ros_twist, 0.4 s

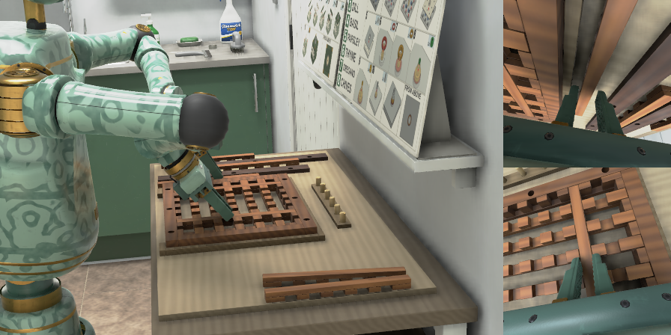R 418 -76 49, 60 3 -80, -1 -100 -4, 17. L 424 229 41, 50 0 -87, 0 100 1, 26. Base. Camera 300 -1679 606, 10 95 -28, 99 -12 -5

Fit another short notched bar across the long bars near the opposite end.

right_twist: {linear: {x: 0.002, y: 0.001, z: -0.003}, angular: {x: 0.00, y: -0.01, z: 0.00}}
right_gripper: {position: 0.028}
left_twist: {linear: {x: 0.000, y: 0.000, z: 0.000}, angular: {x: 0.00, y: 0.00, z: 0.00}}
left_gripper: {position: 0.000}
cmd_vel: {linear: {x: 0.000, y: 0.000}, angular: {z: 0.000}}
